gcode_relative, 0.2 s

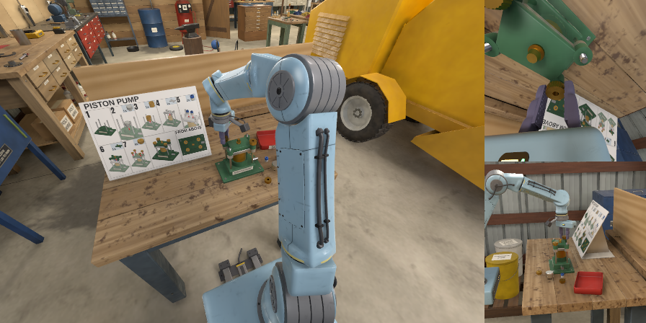R 560 6 153, 0 0 -100, -77 64 0, 27. Base. Camera 16 153 573, 67 -28 -69, -38 -92 0

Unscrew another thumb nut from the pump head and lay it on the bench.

G91 G1 X-2.3 Y-4.6 Z0.0 A0.0 B0.5 C22.4 S17.9
